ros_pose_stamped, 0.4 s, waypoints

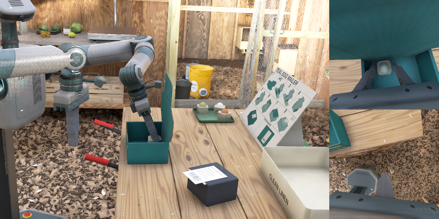R 500 -338 1011, 0 0 -100, 0 -100 0, 0. L 640 46 901, 34 15 -93, 39 -92 0, 64. Base. Camera 1038 -1306 1510, -24 91 -33, 96 27 5
right_pose: {position: {x: 0.5003, y: -0.3379, z: 1.0114}, orientation: {x: -1.000, y: -0.002, z: 0.000, w: 0.000}}
right_gripper: {position: 0.0000}
left_pose: {position: {x: 0.6403, y: 0.0463, z: 0.9008}, orientation: {x: -0.962, y: -0.195, z: -0.187, w: 0.039}}
left_gripper: {position: 0.0644}
base: {forward: 0.0000, left: 0.0000, turn_left: 0.000}

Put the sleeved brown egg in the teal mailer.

right_pose: {position: {x: 0.5000, y: -0.3378, z: 1.0115}, orientation: {x: -1.000, y: -0.002, z: 0.000, w: 0.000}}
left_pose: {position: {x: 0.6346, y: 0.0532, z: 0.9723}, orientation: {x: -0.962, y: -0.198, z: -0.185, w: 0.035}}
base: {forward: 0.0000, left: 0.0001, turn_left: 0.000}
